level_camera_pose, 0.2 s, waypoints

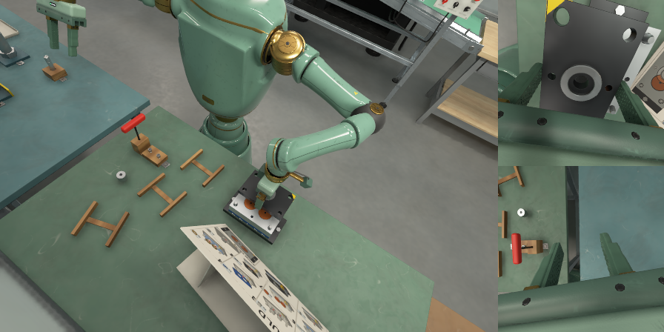R -462 487 670, -18 88 -43, -92 0 39, 51. L 156 685 356, 1 100 1, -55 1 -83, 96. Base. Camera 798, 12 83 55, 99 -14 0
R385622418482588457408500539051 L539671339501600501445501417096 B500500500

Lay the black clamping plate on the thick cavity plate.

R384622418 L537671336501600501445501417086
